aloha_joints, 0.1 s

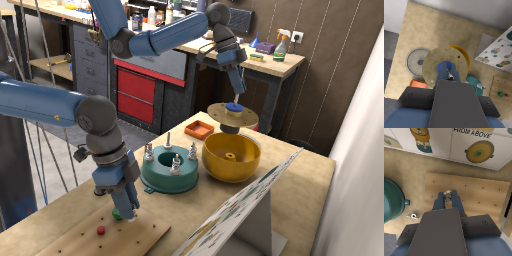R joints -13 15 79 1 -75 -4, 588 -94 102, 31 9 -95, 29 -96 0, 21. L joints 17 21 100 6 -91 -11, 628 356 279, 49 3 -87, 7 -100 0, 10. Torso joints 845. Camera 904 -464 572, -40 79 -47, 85 51 12
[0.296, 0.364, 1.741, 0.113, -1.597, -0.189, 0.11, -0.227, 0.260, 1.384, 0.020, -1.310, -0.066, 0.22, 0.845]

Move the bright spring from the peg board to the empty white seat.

[0.295, 0.363, 1.753, 0.113, -1.605, -0.187, 0.00, -0.328, 0.251, 1.466, 0.030, -1.392, -0.081, 0.00, 0.845]
